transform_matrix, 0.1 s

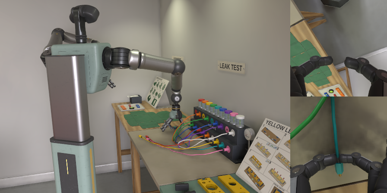R 515 -421 12, -3 4 -100, -43 90 5, 1, tips 0 -11 127, 23 92 138, 0 7 128, -23 94 136. L 433 120 318, 0 0 -100, -10 100 0, 20, tips 0 20 129, 23 -103 129, 0 -18 131, -23 -102 129. Base. Camera -1258 -883 628, 91 35 -20, 35 -94 -4
right matrix: -0.905 -0.425 -0.030 0.515 -0.426 0.904 0.043 -0.421 0.009 0.052 -0.999 0.012; gripper: 0.001; thumb: 0.000 -0.011 0.127; index: 0.023 0.092 0.138; middle: 0.000 0.007 0.128; ring: -0.023 0.094 0.136
left matrix: -0.995 -0.096 0.000 0.433 -0.096 0.995 0.001 0.120 0.000 0.001 -1.000 0.318; gripper: 0.020; thumb: 0.000 0.020 0.129; index: 0.023 -0.103 0.129; middle: 0.000 -0.018 0.131; ring: -0.023 -0.102 0.129
base: 0.000 0.000 0.000

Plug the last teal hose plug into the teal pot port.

right matrix: -0.905 -0.425 -0.030 0.515 -0.426 0.904 0.044 -0.421 0.008 0.052 -0.999 0.034; gripper: 0.000; thumb: 0.000 -0.001 0.121; index: 0.023 0.085 0.142; middle: 0.000 -0.011 0.117; ring: -0.023 0.087 0.140
left matrix: -0.995 -0.096 0.001 0.433 -0.096 0.995 0.000 0.120 -0.001 0.000 -1.000 0.318; thumb: 0.000 0.019 0.129; index: 0.023 -0.102 0.130
